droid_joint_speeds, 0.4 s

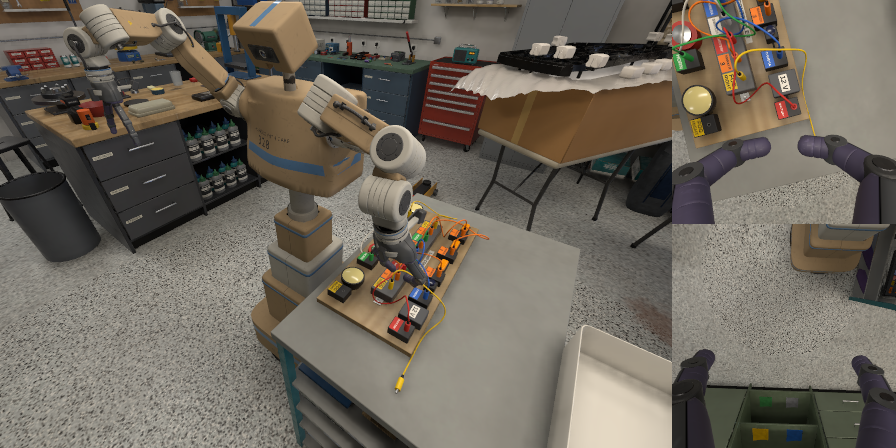R joints 148 10 -146 67 -84 64 32, 429 -290 1225, 2 0 -100, 0 100 0, 126, tips 0 -74 146, 0 74 147. L joints 123 9 106 78 69 53 77, 303 570 1076, -31 9 -95, 19 98 3, 22, tips 0 20 130, 0 -19 131. Torso joints 527. Base. Camera 743 729 1551, -64 -48 -60, -60 80 0

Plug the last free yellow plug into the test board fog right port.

[0.00, 0.00, 0.00, 0.00, 0.00, 0.00, 0.00, 0.00, 0.000, 0.000, 0.000, 0.000, 0.000, 0.000, 0.05, 0.71, 0.31, -0.46, -0.17, -0.64, -0.12, 0.83, 0.000, 0.000, 0.000, 0.000, 0.000, 0.000, 0.000, 0.000, 0.000, 0.000]
